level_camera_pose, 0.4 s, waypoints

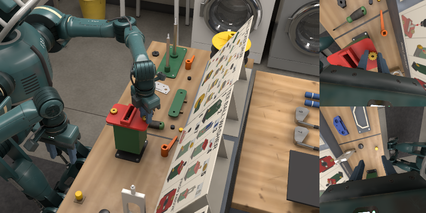R -262 836 663, 1 100 0, -96 1 30, 50. L -38 941 922, 1 100 1, 58 0 -82, 25. Base. Camera 1137, 1 69 72, 100 -1 0
R434709416501600500404501530050 L490735480501600501558500418025 B500500500

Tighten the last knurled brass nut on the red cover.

L490736480500600501470501405000
